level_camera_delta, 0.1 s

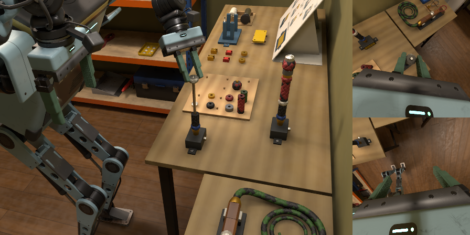R -218 372 546, 0 100 0, -29 0 -96, 110. L 11 502 811, 26 76 -59, -91 0 -41, 27. Base. Camera 741, -4 62 78, 100 7 0

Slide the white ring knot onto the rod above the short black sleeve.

R501500500 L500547500500500500473
